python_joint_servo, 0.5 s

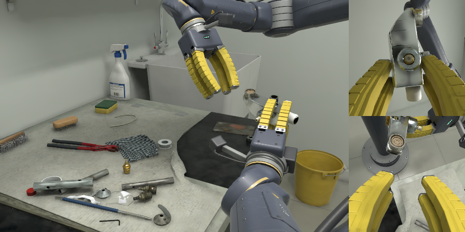R joints 71 22 -72 86 152 -121 135, 508 -26 277, -55 30 -78, 47 89 1, 38. L joints 46 48 -95 114 13 44 100, 372 16 252, 1 -96 27, 1 27 96, 38. Camera 311 674 493, 39 -85 -36, -91 -42 1
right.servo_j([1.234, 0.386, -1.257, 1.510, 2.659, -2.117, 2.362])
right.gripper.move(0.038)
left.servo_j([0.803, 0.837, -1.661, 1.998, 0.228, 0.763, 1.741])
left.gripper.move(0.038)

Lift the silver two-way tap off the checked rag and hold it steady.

right.servo_j([1.097, 0.188, -1.003, 1.168, 2.251, -2.335, 1.585])
right.gripper.move(0.037)
left.servo_j([0.385, 0.787, -1.302, 2.100, 0.708, 0.471, 1.439])
left.gripper.move(0.028)
